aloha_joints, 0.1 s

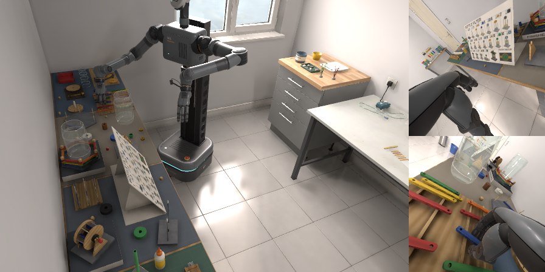R joints 0 45 -5 99 65 -62 -35, 523 -367 22, 0 -1 -100, 77 64 0, 20, tips 17 28 124, 25 65 125, 6 65 125, -13 40 67. L joints 50 91 -55 111 -122 67 -108, 544 340 203, 0 1 -100, -87 -50 0, 96, tips 17 13 122, 29 -106 123, 6 -107 125, -18 -107 121. Torso joints 702. Base. Camera 1713 1178 1143, -69 -40 -61, -53 84 6
[0.878, 1.594, -0.952, 1.931, -2.122, 1.165, -1.886, 1.00, 0.017, 0.013, 0.122, 0.029, -0.106, 0.123, 0.006, -0.107, 0.125, -0.018, -0.107, 0.121, 0.006, 0.784, -0.082, 1.723, 1.130, -1.075, -0.612, 0.21, 0.017, 0.028, 0.124, 0.025, 0.065, 0.125, 0.006, 0.065, 0.125, -0.013, 0.040, 0.067, 0.702, 0.000, 0.000, 0.000]

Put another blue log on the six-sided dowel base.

[0.879, 1.593, -0.952, 1.931, -2.122, 1.166, -1.886, 1.00, 0.017, 0.013, 0.122, 0.029, -0.106, 0.123, 0.006, -0.107, 0.125, -0.018, -0.107, 0.121, 0.006, 0.784, -0.082, 1.722, 1.131, -1.073, -0.614, 0.19, 0.017, 0.030, 0.124, 0.025, 0.064, 0.125, 0.006, 0.064, 0.125, -0.013, 0.040, 0.068, 0.702, 0.000, 0.000, 0.000]
